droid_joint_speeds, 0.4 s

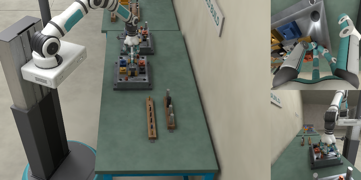R joints -72 60 74 -7 51 33, 280 590 955, 6 -10 -99, 73 68 -2, 5, tips 0 -9 146, 89 -29 145, 7 9 146, -7 9 146, -89 -29 145. Torso joints 846. Base. Camera 1019 -1078 2164, -30 71 -64, 92 40 1

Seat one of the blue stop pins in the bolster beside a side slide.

[0.00, -0.01, 0.00, 0.00, 0.01, 0.00, 0.96, 0.000, -0.035, 0.020, 0.000, 0.000, 0.000, 0.020, 0.026, 0.018, -0.023, 0.030, 0.020, 0.000, 0.000, 0.000, 0.000, 0.000, 0.000, 0.000]
